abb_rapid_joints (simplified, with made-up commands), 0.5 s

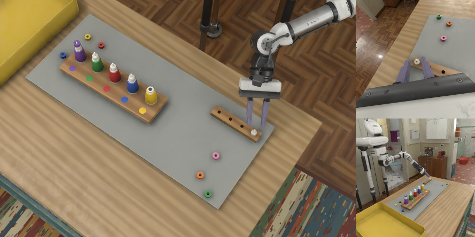R joints -73 96 100 126 140 62 -81, 786 101 70, 74 13 -66, 18 -98 1, 28. Torso joints 596. Camera 1439 16 1319, -44 -10 -90, -24 97 1
MoveAbsJ [-72.8,95.9,99.6,126.0,139.9,62.3,-80.8], v10, fine, tool0;
g_MoveTo 28.4;
Set_torso [596.5];

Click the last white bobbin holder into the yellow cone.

MoveAbsJ [-70.7,93.8,102.8,122.4,143.2,60.4,-81.2], v80, fine, tool0;
g_MoveTo 0.4;
